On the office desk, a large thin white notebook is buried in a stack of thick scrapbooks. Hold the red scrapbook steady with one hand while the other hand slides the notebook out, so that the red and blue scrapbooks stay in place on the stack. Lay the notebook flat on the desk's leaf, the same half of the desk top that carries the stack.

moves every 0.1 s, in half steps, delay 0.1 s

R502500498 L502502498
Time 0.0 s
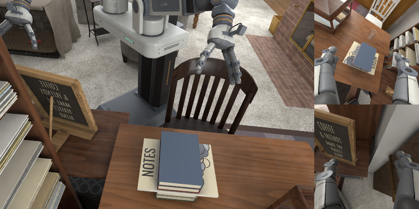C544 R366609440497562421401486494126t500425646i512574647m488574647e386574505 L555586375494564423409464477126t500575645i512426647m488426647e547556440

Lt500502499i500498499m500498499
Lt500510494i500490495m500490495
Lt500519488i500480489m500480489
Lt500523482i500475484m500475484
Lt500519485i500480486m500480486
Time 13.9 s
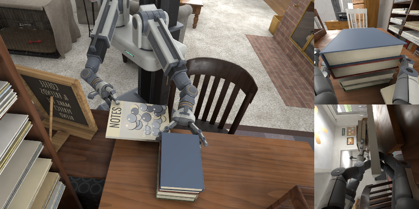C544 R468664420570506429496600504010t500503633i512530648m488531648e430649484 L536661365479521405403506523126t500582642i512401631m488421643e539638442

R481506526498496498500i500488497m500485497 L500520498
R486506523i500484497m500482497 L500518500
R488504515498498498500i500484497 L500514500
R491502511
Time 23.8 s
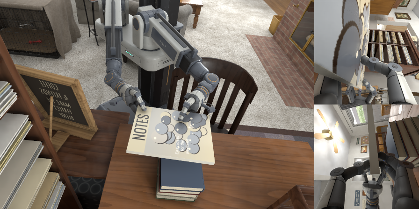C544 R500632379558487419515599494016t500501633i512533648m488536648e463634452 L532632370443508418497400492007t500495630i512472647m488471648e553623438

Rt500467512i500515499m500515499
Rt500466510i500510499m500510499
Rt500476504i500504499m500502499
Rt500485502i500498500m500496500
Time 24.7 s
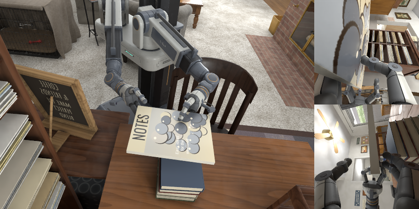C544 R500632379558487420515599494070t500457646i512543647m488543647e463635452 L532632370443508418497400492007t500495630i512472647m488471648e553623438

R483508524
R472512539 L508500499
R465516551 L518500498500498500500
R462516556 L528502497500496500500
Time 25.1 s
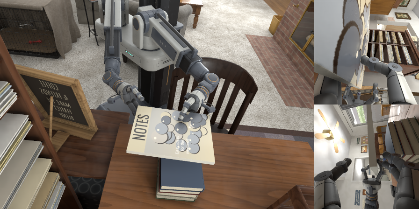C544 R495634386558487419515599494070t500456646i512543647m488543647e458636459 L533632369443508418497400492007t500495630i512472647m488471648e555623438

R462514554 L535502496500494502500
R470514541 L543500494498492502500
R479510528 L553498493498490500500
R491506513 L563498492500488500500
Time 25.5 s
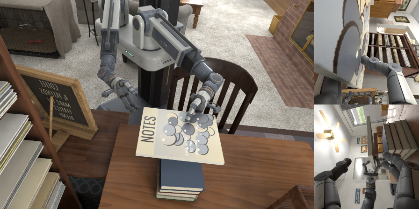C544 R488636396558487419515599494070t500456646i512543647m488543647e452637469 L541632369447508416497400492007t500495630i512472647m488471648e560623438

L571498491500486500500
L579498490500484500500
L588498489498484500500
R502502500 L594498488498482500500
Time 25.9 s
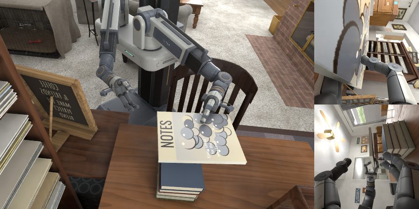C544 R487637397558487420515599494070t500456646i512543647m488543647e452637469 L557631367456509411497400491007t500495630i512472647m488471648e569622438

L598500488500480500500
L598504490500480500500
L597506492498480500500
L597512492498478500500
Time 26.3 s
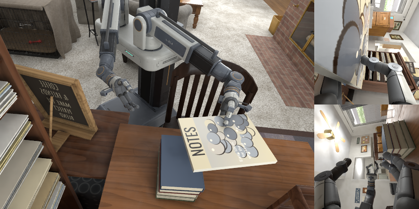C544 R487637397558487420515599494070t500456646i512543647m488543647e452637469 L578631365469509405498400491007t500495630i512472647m488471648e581623438

L593522492500478500500
L587536493500478500500
L577546494500478500500
L559558496500478500500
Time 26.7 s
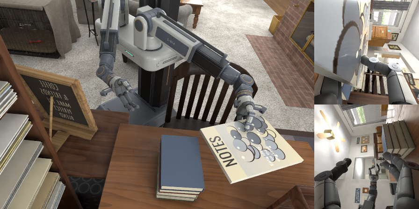C544 R487637397558487420515599494070t500456646i512543647m488543647e452637469 L598637364484509402499400491007t500495630i512472647m488471648e590628438

L539566496498482500500
L518566498498486500500
L506562499500490500500
L496552500500492500500
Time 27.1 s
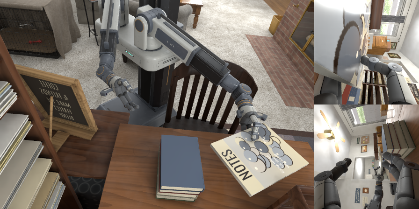C544 R487637397558487420515599494070t500456646i512543647m488543647e452637469 L605650363496509400500400491007t500495630i512472647m488471648e589639438

L492544499500494500500
L492532501
L494524501500498500500
L498514500
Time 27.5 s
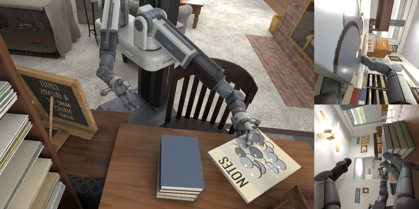C544 R487637397558487420515599494070t500456646i512543647m488543647e452637469 L604658363499509400500400491007t500495630i512472647m488471648e586645438

hold
hold
L500500500498500500500
hold
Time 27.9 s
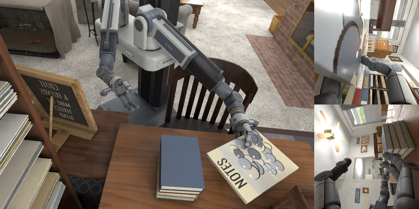C544 R487637397558487420515599494070t500456646i512543647m488543647e452637469 L603659363500509400500400491007t500495630i512472647m488471648e586645438

hold
L502510498502500500500
L502520496504500500500
L501530494506500501500
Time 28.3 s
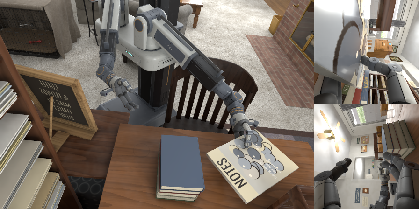C544 R487637397558487420515599494070t500456646i512543647m488543647e452637469 L603660363500511401500401489007t500495630i512472647m488471648e586646438

L499534494508498499500
L500536496510498499500
L500538496510500501500
L500534496508500501500
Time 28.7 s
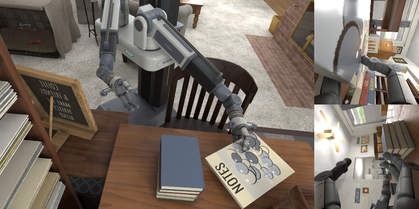C544 R487637397558487420515599494070t500456646i512543647m488543647e452637469 L603667363501517401500401483007t500495630i512472647m488471648e586649436

L500530496506500499500
L500522496506500499500
L500516498504500500500
L502508498
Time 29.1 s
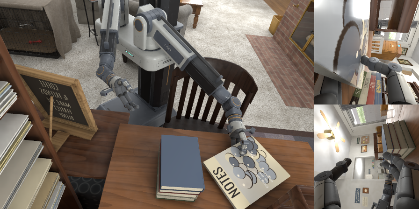C544 R487637397558487420515599494070t500456646i512543647m488543647e452637469 L603673362501522403500403478007t500495630i512472647m488471648e586650435

Li500505500m500506498
Li500508499m500509497
Li500511498m500511497
L500508500500500500500t500490491i500511498m500509498
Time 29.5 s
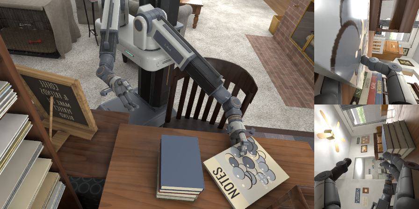C544 R487637397558487420515599494070t500456646i512543647m488543647e452637469 L603673362501523403500403477007t500495630i512470648m488471647e586650435

Lt500497497i500504499m500503499
Lt500501500i500499500m500499500
Lt500501500i500497500m500497500
Lt500502500i500496500m500496500
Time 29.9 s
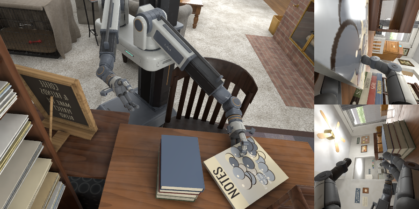C544 R487637397558487420515599494070t500456646i512543647m488543647e452637469 L603673362501523403500403477009t500497631i512470648m488471648e586650435

Lt500503501i500495499m500494500
L502508500t500521509i500492499m500491500
L502508500t500527511m500491499
Lt500525510i500492499
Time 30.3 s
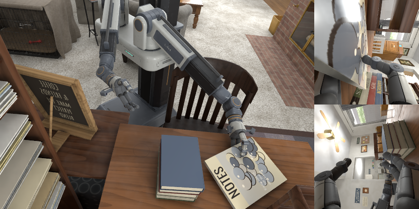C544 R487637397558487420515599494070t500456646i512543647m488543647e452637469 L603673362500523403500403477022t500507636i512468647m488468648e586650435

Lt500517506i500492498m500492498
Lt500510504m500491499
Li500491499
Lt500503501m500491500
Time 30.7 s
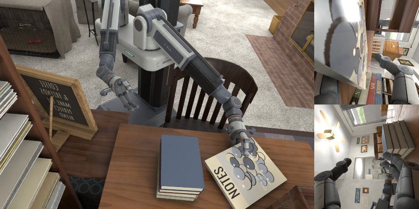C544 R487637397558487420515599494070t500456646i512543647m488543647e452637469 L603672361500523403500403477046t500529645i512467646m488467646e586650435

L502512502504500500500t500502500
L502514504508500501500i500491500m500491500
L502514504512500501500t500501500i500490500m500490500
L502514502518500500500
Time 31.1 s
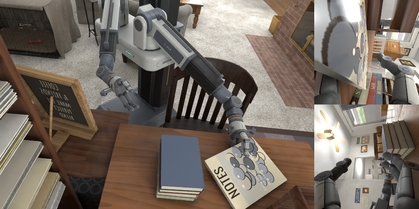C544 R487637397558487420515599494070t500456646i512543647m488543647e452637469 L603673361500526404500404474048t500532645i512467646m488467646e586648434

L502514502524500500500i500489500m500489500
L502514504528500501500i500488500
L501514506530500499500m500489500
L501514508532500499500m500489500
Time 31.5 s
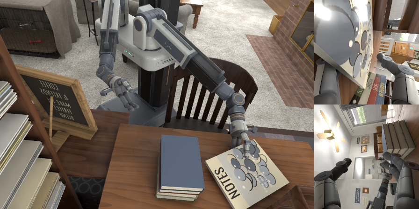C544 R487637397558487420515599494070t500456646i512543647m488543647e452637469 L603673362500542409500409458049t500532645i512465646m488466646e586640431

L501514514534500500500i500489500
L502514524534500500500
L502512538530500501500
L503510551526498501500i500493500
